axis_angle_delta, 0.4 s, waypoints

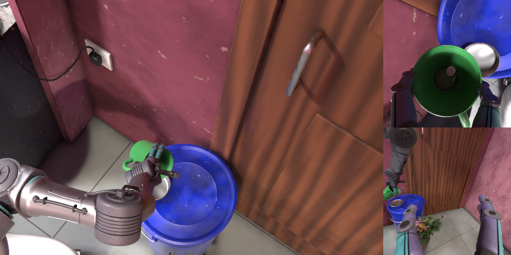R 304 -15 745, 49 87 -7, 85 -45 27, 83, tips 0 -50 96, 8 49 97, -8 49 97. L 161 461 545, -20 48 -85, 26 -81 -52, 77, tips 0 44 97, 8 -45 97, -8 -43 97. Camera 460 81 1883, -19 35 -92, 82 57 5

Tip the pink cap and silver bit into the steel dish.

right position: 0.0 0.0 0.0
left position: -2.9 -0.2 -1.5; rotation: 0.31 0.94 -0.15 16.8; gripper: 6.2; thumb: 0.0 -1.6 0.3; index: 0.0 1.7 0.3; middle: 0.0 1.4 0.2
